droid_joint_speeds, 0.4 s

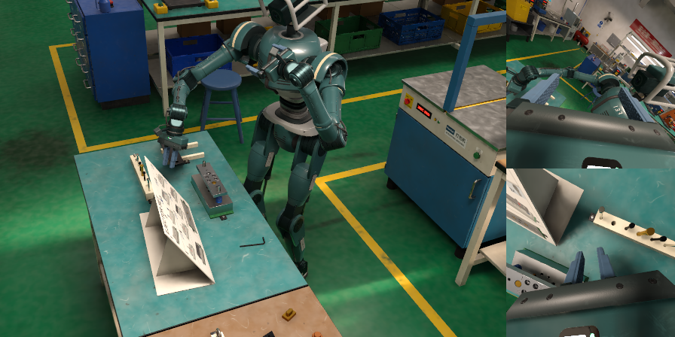R joints 58 25 -63 81 47 -77 36, 589 -112 133, 37 10 -93, 22 -98 -2, 25. L joints 65 39 -10 98 -44 87 -2, 375 162 608, -20 -97 -11, -90 14 41, 110. Torso joints 477. Base. Camera 1634 1284 1367, -60 -54 -59, -69 72 4

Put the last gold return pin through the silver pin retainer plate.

[0.07, 0.20, 0.08, -0.34, 0.08, 0.12, -0.06, 0.78, 0.00, 0.00, 0.00, 0.00, 0.00, 0.00, 0.00, 0.00, 0.000, 0.000, 0.000, 0.000]
